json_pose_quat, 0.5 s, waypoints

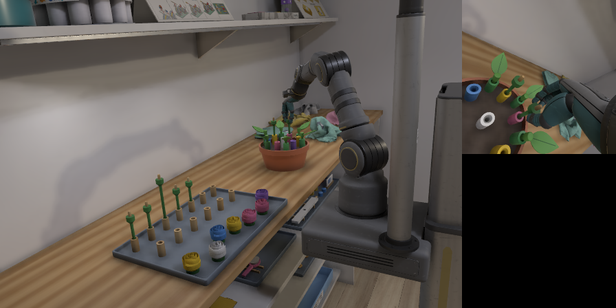R 441 -388 175, 2 1 -100, 77 -64 1, 20, tips 12 23 105, 20 55 106, 5 55 105. Base. Camera -167 1029 524, 51 -81 -30, -85 -51 -8
{"arm": {"position": [0.441, -0.388, 0.175], "rotation": [0.001, 0.906, 0.422, 0.013], "gripper": 0.020, "thumb": [0.012, 0.023, 0.105], "index": [0.020, 0.055, 0.106], "middle": [0.005, 0.055, 0.105]}, "base": [0.000, 0.000, 0.000]}

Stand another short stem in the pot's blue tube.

{"arm": {"position": [0.447, -0.351, 0.210], "rotation": [-0.001, 0.898, 0.440, 0.009], "gripper": 0.032, "thumb": [0.013, 0.017, 0.105], "index": [0.020, 0.061, 0.106], "middle": [0.006, 0.062, 0.105]}}
